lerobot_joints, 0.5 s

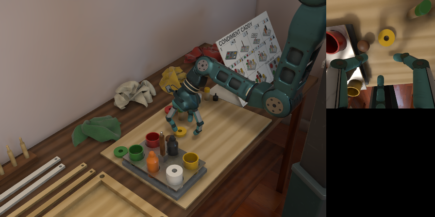R joints -26 1 100 32 -77 125, 365 203 92, -1 0 -100, -17 -99 0, 70, tips 0 -43 152, 38 22 152, -37 22 152. Torso joints 815. Base. Camera -532 614 887, 76 -28 -59, -37 -93 -5
{"j1.pos": -25.9, "j2.pos": 1.1, "j3.pos": 99.6, "j4.pos": 32.4, "j5.pos": -77.2, "j6.pos": 125.4, "grip.pos": 47, "thumb_x.pos": 0.0, "thumb_y.pos": -42.9, "thumb_z.pos": 152.1, "index_x.pos": 37.6, "index_y.pos": 21.7, "index_z.pos": 152.3, "middle_x.pos": -37.4, "middle_y.pos": 21.6, "middle_z.pos": 152.3, "t1.pos": 814.9, "forward.pos": 0.0, "left.pos": 0.0, "turn_left.pos": 0.0}

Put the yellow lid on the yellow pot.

{"j1.pos": -22.4, "j2.pos": 10.1, "j3.pos": 78.5, "j4.pos": 35.2, "j5.pos": -67.9, "j6.pos": 115.7, "grip.pos": 47, "thumb_x.pos": 0.0, "thumb_y.pos": -43.0, "thumb_z.pos": 152.0, "index_x.pos": 38.3, "index_y.pos": 22.0, "index_z.pos": 152.3, "middle_x.pos": -37.4, "middle_y.pos": 21.8, "middle_z.pos": 152.3, "t1.pos": 814.9, "forward.pos": -0.2, "left.pos": 0.0, "turn_left.pos": 0.0}
